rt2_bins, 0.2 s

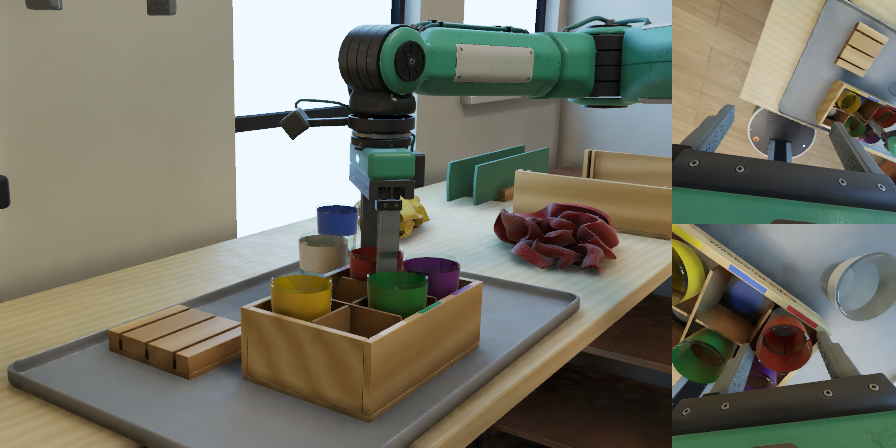R 526 -244 98, 0 0 -100, 53 -85 0, 74. L 602 92 355, 0 0 -100, 0 -100 0, 110. Base. Camera 255 534 331, 37 -90 -23, -92 -38 1

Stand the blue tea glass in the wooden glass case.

0 129 127 138 128 128 128 83 128 128 128 128 128 128 0 128 128 128
